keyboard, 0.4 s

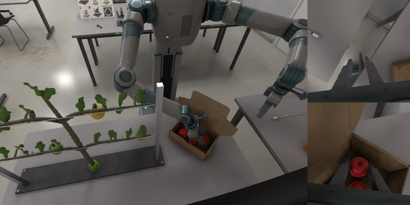R 307 858 462, 58 80 -15, -25 0 -97, 50. L 585 689 540, 0 100 0, -64 0 -77, 36. Camera 887, 1 75 66, 100 -1 0

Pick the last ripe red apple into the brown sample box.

R> f1 z15
